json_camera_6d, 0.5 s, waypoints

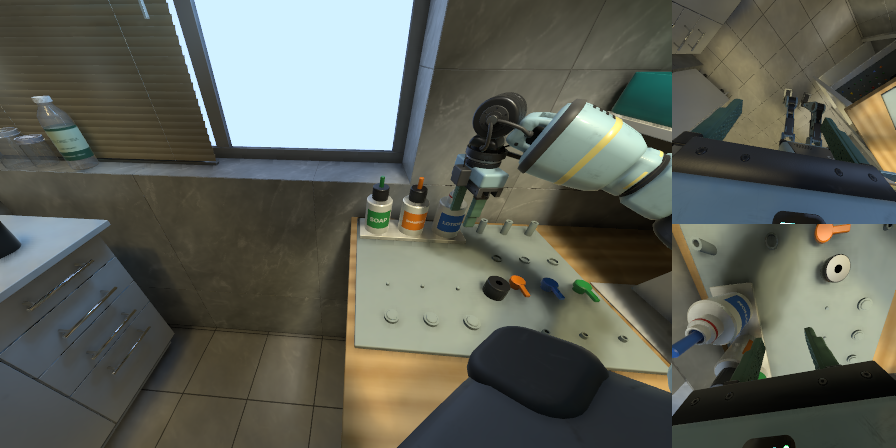R 290 -25 543, 0 80 59, 4 59 -80, 56. L -321 102 45, 0 80 60, 84 -32 44, 110. Base. Head -33 36. Camera 459, 0 -80 -59
{"right": {"position": [0.290, -0.025, 0.543], "rotation": [0.999, -0.025, 0.030, 0.039, 0.593, -0.804], "gripper": 0.056}, "left": {"position": [-0.321, 0.102, 0.045], "rotation": [-0.544, -0.499, 0.674, 0.839, -0.324, 0.437], "gripper": 0.110}, "base": [0.000, 0.000, 0.000], "head": [-0.574, 0.637]}

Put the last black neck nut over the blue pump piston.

{"right": {"position": [0.359, 0.109, 0.504], "rotation": [0.845, -0.316, 0.432, 0.535, 0.501, -0.680], "gripper": 0.056}, "left": {"position": [-0.321, 0.102, 0.045], "rotation": [-0.544, -0.499, 0.674, 0.839, -0.324, 0.437], "gripper": 0.110}, "base": [0.000, 0.000, 0.000], "head": [-0.574, 0.637]}
